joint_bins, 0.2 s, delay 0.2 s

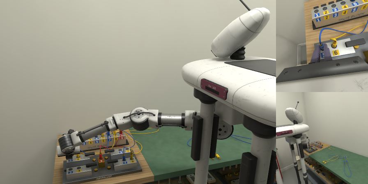R joints -57 93 -124 37 72 -76 102, 612 667 82, 72 1 -69, 0 -100 -1, 13. Torso joints 670. Base. Camera -588 589 774, 93 -24 -29, -26 -96 -2

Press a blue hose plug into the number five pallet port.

129 124 139 126 117 125 126 0 126 128 128 128
